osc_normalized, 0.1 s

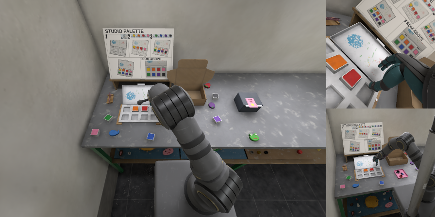R 553 221 79, 8 9 -99, 99 8 9, 48, tips 13 9 105, 18 70 105, 4 70 106. Base. Head -1 54. Camera 13 158 732, 59 -2 -81, -2 -100 0

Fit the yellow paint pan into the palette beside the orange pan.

[0.047, -0.127, 0.002, 0.028, -0.028, 0.039, -0.20, 0.000, 0.000, 0.000, 0.000, 0.000, 0.000, 0.000, 0.000, 0.000, 0.000, 0.000, 0.000, 0.000, 0.000]
